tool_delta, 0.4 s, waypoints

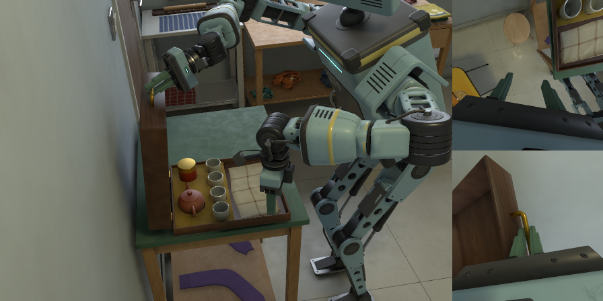R -234 588 1062, -79 27 -55, -30 -95 -3, 10. L 77 796 837, 0 100 0, 31 0 95, 60. Base. Camera 998, -3 60 80, 100 6 0

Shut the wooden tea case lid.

R540457415521500509496 L500500500 B500500500
